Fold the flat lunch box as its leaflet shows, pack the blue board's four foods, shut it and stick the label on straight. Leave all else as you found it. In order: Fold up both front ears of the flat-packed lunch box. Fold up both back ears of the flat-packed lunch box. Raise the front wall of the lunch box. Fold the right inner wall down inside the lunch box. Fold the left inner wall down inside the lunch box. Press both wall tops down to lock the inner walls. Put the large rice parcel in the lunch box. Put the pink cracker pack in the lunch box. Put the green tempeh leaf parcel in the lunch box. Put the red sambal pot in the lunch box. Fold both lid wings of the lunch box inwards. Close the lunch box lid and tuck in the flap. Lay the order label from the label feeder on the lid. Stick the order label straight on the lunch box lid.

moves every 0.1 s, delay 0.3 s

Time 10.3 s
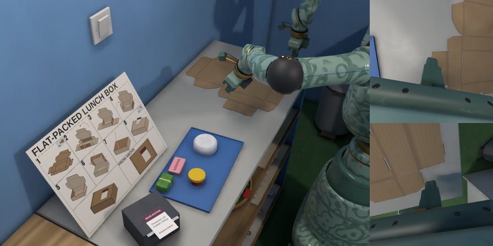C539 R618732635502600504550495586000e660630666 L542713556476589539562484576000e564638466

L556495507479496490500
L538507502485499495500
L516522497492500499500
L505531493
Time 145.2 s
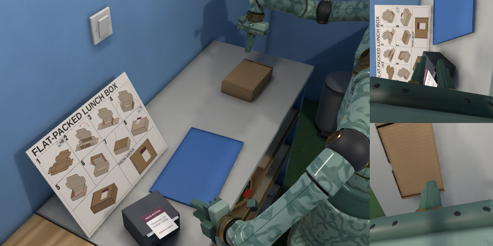C539 R564710618487598484414497551000e640675638 L507714423443537573522593470023e589650410

R509499514 B500517500
R510499514 B501516500
R508500513 B501516500
R508500513 B500515500
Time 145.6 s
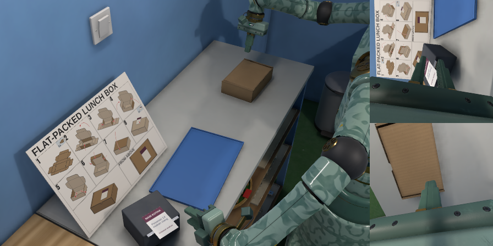C539 R564710618487598484414497551000e641676634 L503714416443537573522593470023e585649402

R508499511 B500514500
R508499510 B500513500
R506500511 B500512500
R505500509 B500510500
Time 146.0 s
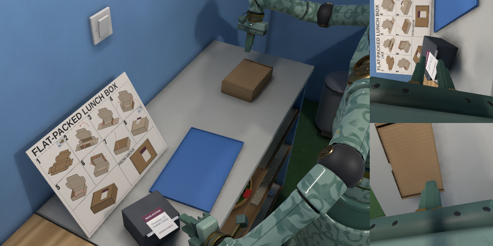C539 R564710618487598484414497551000e641675632 L499714411443537573523593470023e582650398

R505499508 B500509500
R505499507 B500508500
R504500505 B501507500
R503500504 B501505500
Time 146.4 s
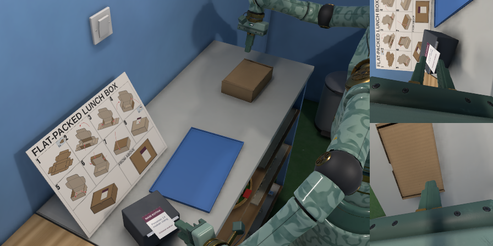C539 R564710618487598484414497551000e641675629 L497714406443537573523593470023e579649393

R502500503 B500504500
hold
R502499501
hold
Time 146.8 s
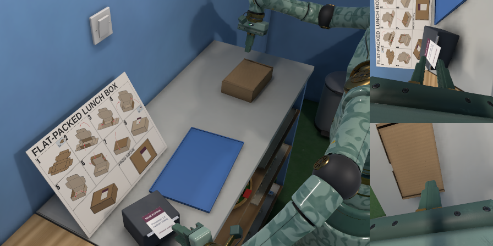C539 R564710618487598484414497551000e641675628 L495714404443537573522593470023e578649391

hold
hold
hold
L496508503509500506500
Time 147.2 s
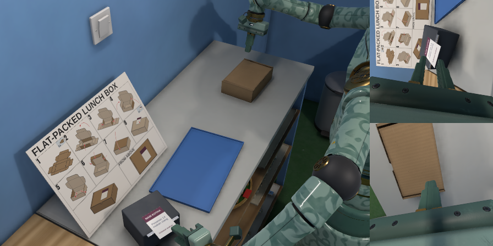C539 R564710618487598484414497551000e641675628 L495714404443537573522593470023e578649391

L490516507516500511500
L486517512513500510500
L487512515506500506500
L490506514
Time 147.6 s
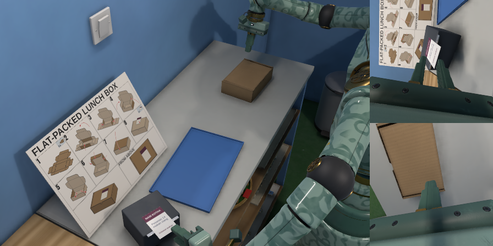C539 R564710618487598484414497551000e641675628 L494715404441528576518596478023e575652392

L493503511500500501477
L495502506
hold
hold
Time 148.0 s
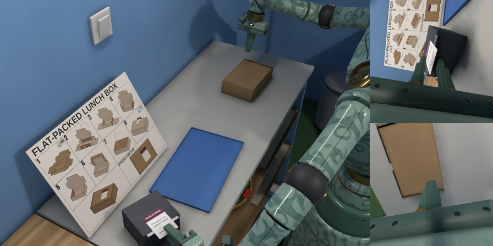C539 R564710618487598484414497551000e641675628 L489720410440517578510599486023e568665401

hold
hold
R502501498500501500500 L506497493
R503501497 L513491486
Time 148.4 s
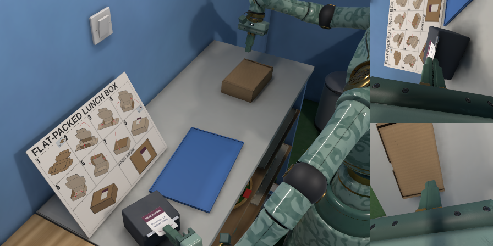C539 R564710618487598484414497551000e641675628 L489720411440517578510599487000e567666401

R504501498 L519484482
L520482490500499500500
L519489515
R499500500 L519496539500498500500
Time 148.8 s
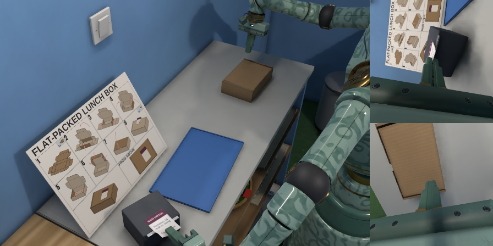C539 R564710617487598484415497552000e642675628 L491718407440517578510598486000e569663399

L520498551500498500500
L521498553500497500500
L521499552500497499500
L520500552499498499500
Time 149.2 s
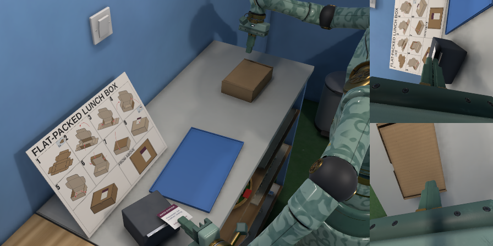C539 R565711617487598484415498552000e642676628 L499714416438517576511599487000e577651391

L520500551499498500500
L520500552500498500500
L520500552500497500500
L520500552500497500500
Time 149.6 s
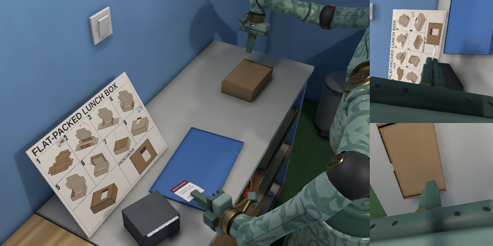C539 R565710617487598484415497552000e642676628 L507714438435518573512598486000e583644388

L520500551500497500500
L520500551500498500500
L519500551500498500500
L519500552500497500500
